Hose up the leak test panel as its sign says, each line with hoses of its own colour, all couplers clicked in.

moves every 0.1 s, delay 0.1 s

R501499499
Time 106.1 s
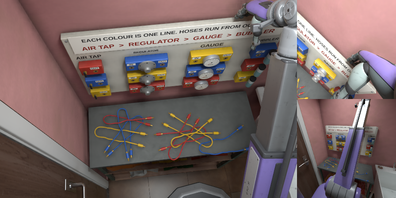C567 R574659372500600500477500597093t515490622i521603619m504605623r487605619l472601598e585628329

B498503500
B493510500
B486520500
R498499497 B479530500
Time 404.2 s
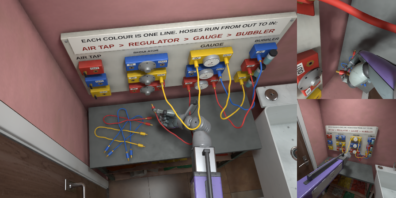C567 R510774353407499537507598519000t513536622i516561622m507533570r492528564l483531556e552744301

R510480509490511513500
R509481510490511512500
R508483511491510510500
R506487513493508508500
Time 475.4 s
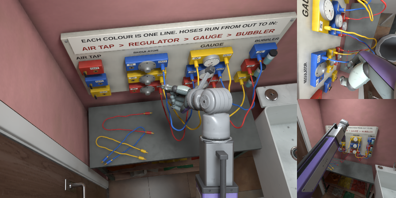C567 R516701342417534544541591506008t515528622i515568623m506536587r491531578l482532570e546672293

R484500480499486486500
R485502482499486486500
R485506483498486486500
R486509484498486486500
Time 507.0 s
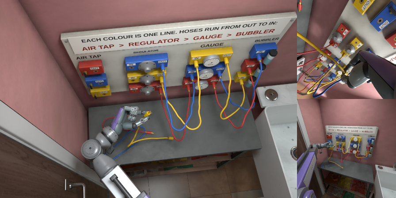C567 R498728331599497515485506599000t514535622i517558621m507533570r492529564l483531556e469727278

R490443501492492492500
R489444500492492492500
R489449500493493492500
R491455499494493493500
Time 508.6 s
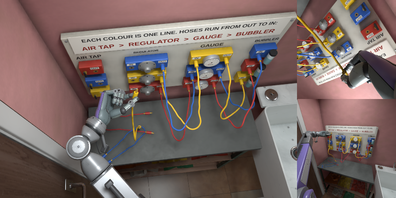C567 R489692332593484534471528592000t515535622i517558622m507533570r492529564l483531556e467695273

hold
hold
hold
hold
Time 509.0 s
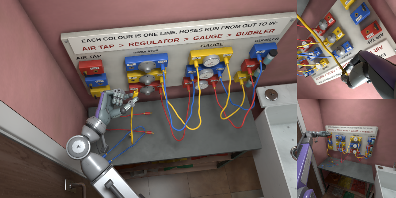C567 R489692332593484534471528592000t515535622i517558622m507533570r492529564l483531556e467695273

hold
hold
hold
hold
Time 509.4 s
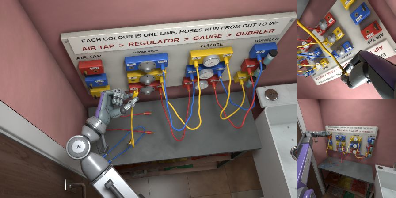C567 R489692332593484534471528592000t515535622i517558622m507533570r492529564l483531556e467695273

R501505501496498499500
R500512501493497497500
R499518502489496495500
R498521503487495495500
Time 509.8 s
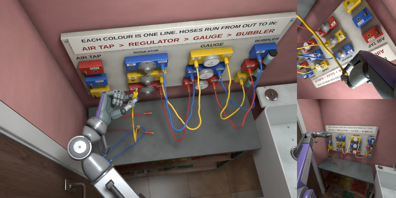C567 R489695333591484538469534589000t515535622i517558622m507533570r492529564l483531556e468696273

R498523504485494494500
R498525505484494494500
R499527507484494494500
R500527508484493494500
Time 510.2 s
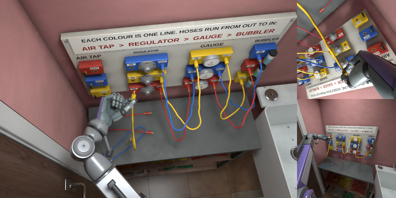C567 R487705335586485548467555577000t515535622i517558622m507533570r492529564l483531556e469699273

R501526510484493493500
R502525511483493493500
R503526513483494493500
R504525515483494494500
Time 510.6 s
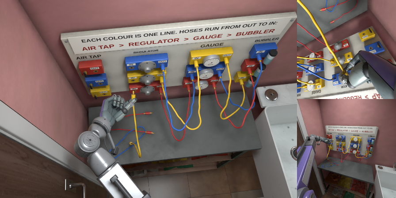C567 R487717340580489559467574558000t515535622i517558622m507533570r492529564l483531556e470703277

R504523516484494494500
R504521517484493494500t507530484
R505519518483493493500
R504518518483494493500
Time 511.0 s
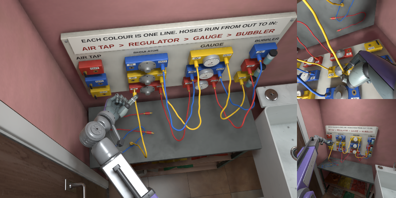C567 R488727347574497567470588537000t516535622i517558622m507533570r492529564l483531556e472706285

R503514518484494494500
R501511518484494494500
R501508516485494494500
R501506514487495495500t503529485
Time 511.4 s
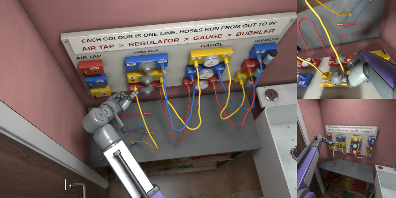C567 R488733355568506573477596513000t518536622i517559622m507533570r492529564l483531556e473706296

R501503510490496496500
R500502508492497497500t501522490i503479492
R501500504495498498500t500514495i502487496l501500500
R501499502i500485495
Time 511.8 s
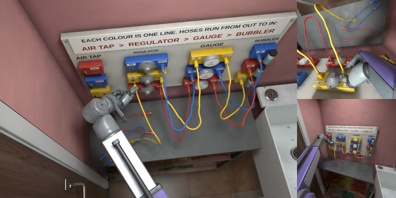C567 R488735360564513575482598498000t517536622i522559622m507533570r492529564l483531556e472705303

Ri497484494
Rt503514495i500485495
hold
R502499499
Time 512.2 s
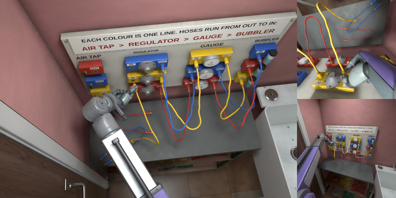C567 R488735360564513576483598498000t517535622i517559622m507533570r492529564l483531556e471705304

hold
R502498499
R502498499
hold
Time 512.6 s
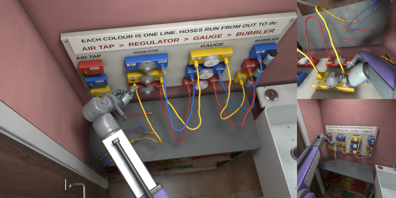C567 R488735360564513576483598498000t517535622i517559622m507533570r492529564l483531556e472705304

Rt500515494
hold
hold
hold
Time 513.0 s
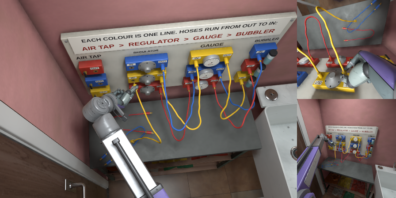C567 R488735360564513576483598498000t516535622i517559622m507533570r492529564l483531556e472705304

hold
R501504503
R501509506
R501507507
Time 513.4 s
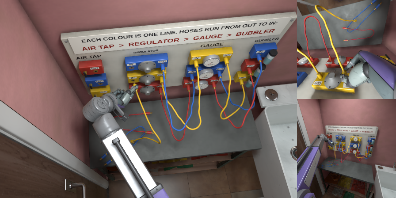C567 R488736361564513576483598498000t516535622i517559622m507533570r492529564l483531556e472705305

R500502504
R498498502
R497496500
R498496501t500516494i502483495
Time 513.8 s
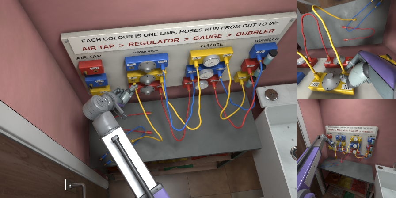C567 R487737362564513575483598498000t517535622i517559622m507533570r492529564l483531556e471707307

R499497503t501519492i503480493
Rt501521491i503477492
Rt501525489i502475490
Rt502528487i500473488
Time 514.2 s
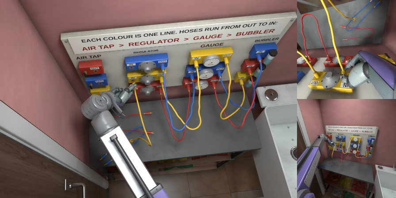C567 R486737363564513575483598498000t517535622i520558622m507533570r492529564l483531556e470706307

Rt503530484i503471486
Ri504472487
hold
Rt503529485
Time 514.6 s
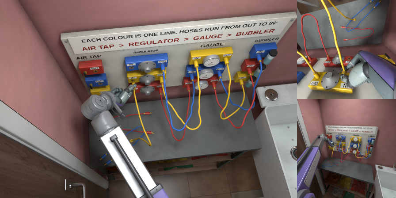C567 R486737362564513575482598498000t516536622i517558622m507533570r492529564l483531556e470706307

hold
R502499501
R502499497
R502499496
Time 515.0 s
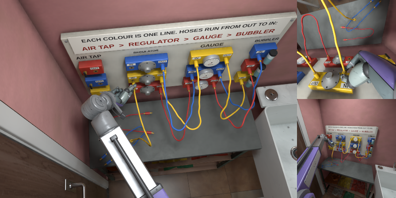C567 R486737362564513575483598498000t516536622i517558622m507533570r492529564l483531556e470706307

R500498496t504527488i505473489
R500498498t503518493i503482494
R500498500t502513495i503485495
R501499502t502515495
